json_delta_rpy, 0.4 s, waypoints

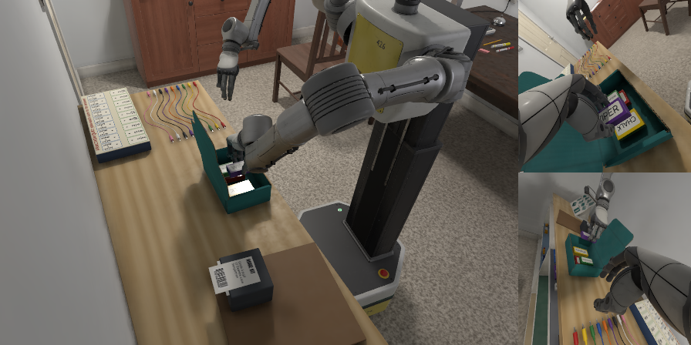R 449 -331 178, 13 22 -97, 49 83 26, 45, tips 14 20 134, 25 81 136, 7 81 135, -11 44 72. L 514 -1 131, 9 1 -100, -8 100 1, 35, tips 14 -24 134, 26 -74 135, 7 -75 135, -11 -47 60. Base. Camera 779 806 911, -27 -67 -69, -94 35 3

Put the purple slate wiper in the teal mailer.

{"right": {"position": {"x": 0.1, "y": 1.6, "z": 0.7}, "grip": 0.44, "thumb": {"thumb_x": 0.2, "thumb_y": 0.0, "thumb_z": 0.0}, "index": {"index_x": 0.7, "index_y": 0.1, "index_z": 0.1}, "middle": {"middle_x": 0.0, "middle_y": 0.1, "middle_z": 0.0}, "ring": {"ring_x": 0.1, "ring_y": 0.1, "ring_z": -0.4}}, "left": {"position": {"x": 1.0, "y": -4.2, "z": -14.7}, "rotation": {"roll": -0.5, "pitch": -0.3, "yaw": 0.1}, "grip": 0.19, "thumb": {"thumb_x": 1.7, "thumb_y": -19.4, "thumb_z": -4.6}, "index": {"index_x": -1.3, "index_y": 10.4, "index_z": -2.8}, "middle": {"middle_x": -0.5, "middle_y": 9.6, "middle_z": -3.0}, "ring": {"ring_x": 0.0, "ring_y": -0.1, "ring_z": 0.0}}, "base": {"forward": 0.0, "left": -0.1, "turn_left": 0.0}}
